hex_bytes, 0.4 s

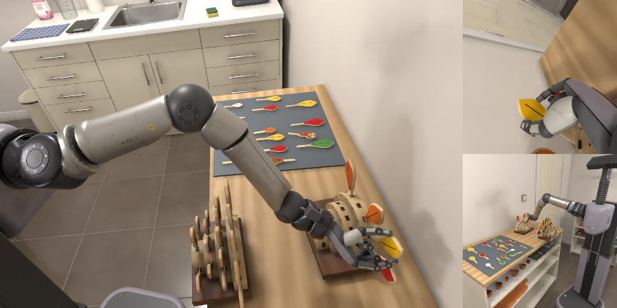R 243 558 318, 96 -23 -12, 9 73 -68, 25, tips 13 13 104, 13 64 105, 5 38 53, -8 35 47. Base. Camera 712, -7 67 74, 99 11 0

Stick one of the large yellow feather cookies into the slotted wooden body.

7BB7FE7E5800800800DFC800800800800800800800800800800800800800800800
